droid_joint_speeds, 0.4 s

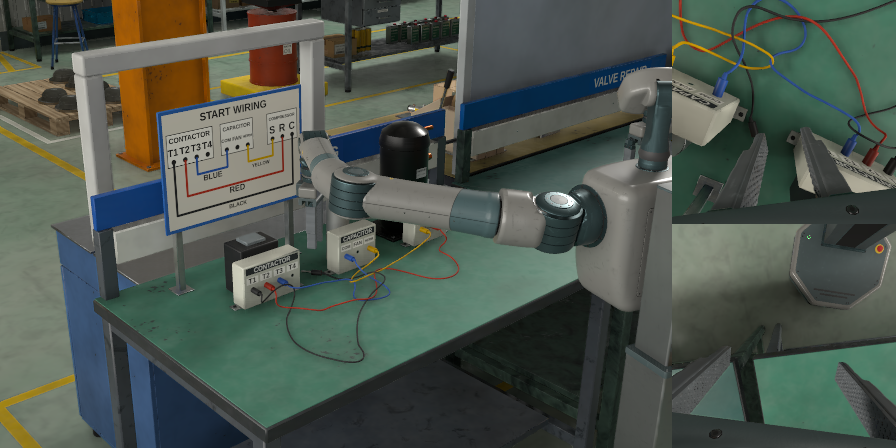R joints 98 59 -58 141 -56 109 -90, 343 -279 256, 0 0 -100, 0 100 0, 128. L joints 103 61 -102 77 96 -91 64, 635 548 130, -1 1 -100, -76 65 1, 42. Torso joints 681. Base. Camera -1347 1407 1066, 84 -39 -38, -42 -91 0

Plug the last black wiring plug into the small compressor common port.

[0.01, 0.00, 0.00, 0.01, 0.01, 0.00, 0.01, 0.00, -0.15, -0.25, 0.03, -0.34, -0.01, 0.09, 0.00, 0.67, 0.000, 0.000, 0.000, 0.000]
